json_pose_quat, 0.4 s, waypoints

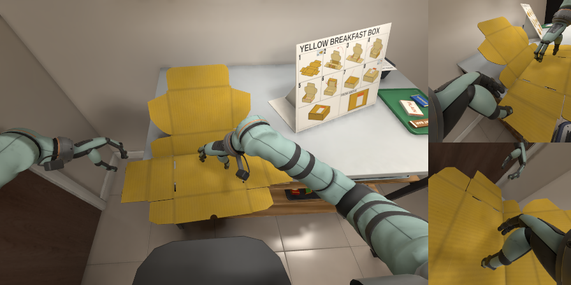R 390 -28 907, 4 -3 -100, 44 90 -1, 64, tips 12 1 105, 17 78 106, 3 78 106. L 387 247 947, -21 -46 -87, -91 42 0, 30, tips 13 -18 105, 18 -61 106, 3 -61 105. Base. Camera 112 -4 1403, 58 -4 -81, -7 -100 1
{"right": {"position": [0.390, -0.028, 0.907], "rotation": [0.023, 0.226, 0.974, -0.011], "gripper": 0.064, "thumb": [0.012, 0.001, 0.105], "index": [0.017, 0.078, 0.106], "middle": [0.003, 0.078, 0.106]}, "left": {"position": [0.387, 0.247, 0.947], "rotation": [0.219, 0.522, -0.813, 0.139], "gripper": 0.030, "thumb": [0.013, -0.018, 0.105], "index": [0.018, -0.061, 0.106], "middle": [0.003, -0.061, 0.105]}, "base": [0.000, 0.000, 0.000]}

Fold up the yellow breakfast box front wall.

{"right": {"position": [0.389, -0.027, 0.907], "rotation": [0.024, 0.226, 0.974, -0.011], "thumb": [0.013, 0.001, 0.105]}, "left": {"position": [0.386, 0.247, 0.948], "rotation": [0.219, 0.522, -0.813, 0.140], "thumb": [0.013, -0.019, 0.105], "index": [0.018, -0.060, 0.106]}, "base": [-0.059, 0.000, 0.000]}
